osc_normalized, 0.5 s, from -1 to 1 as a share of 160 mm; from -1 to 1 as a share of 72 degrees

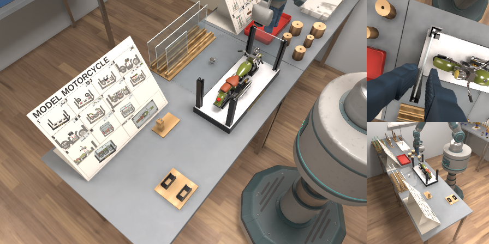R 455 -190 977, 0 0 -100, 0 100 0, 18. Base. Camera 132 698 1706, 36 -42 -83, -78 -62 -2

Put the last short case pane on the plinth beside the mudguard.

[-0.001, -0.006, -0.001, 0.002, -0.001, 0.000, 0.60, 0.078, 0.199, 0.000]
